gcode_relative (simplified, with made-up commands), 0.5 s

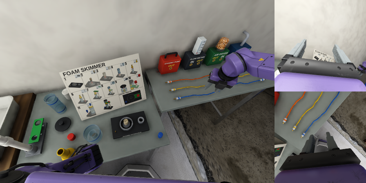R 523 -352 204, 20 -6 -98, -36 -93 -2, 40. L 195 467 321, 89 -1 45, -17 -93 32, 91. Base. Head 3 53. Camera 123 4 690, 59 3 -80, 5 -100 0

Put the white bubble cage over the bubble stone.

T2 G91 G1 X34.7 Y6.0 Z20.0 A-8.4 B-16.8 C8.7 S88.0
